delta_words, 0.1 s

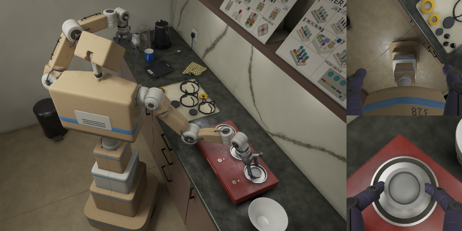R 488 1232 786, 51 82 -25, -43 0 -90, 62, tips 0 -39 146, 0 39 146. L -258 878 1370, 0 100 0, 97 0 -23, 126, tips 0 75 146, 0 -74 147. Base. Camera 1333, 2 72 70, 100 -3 0

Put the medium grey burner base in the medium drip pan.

R right 0 open 8t500494500i500506500 L right 0 tipaway 0 B500500500
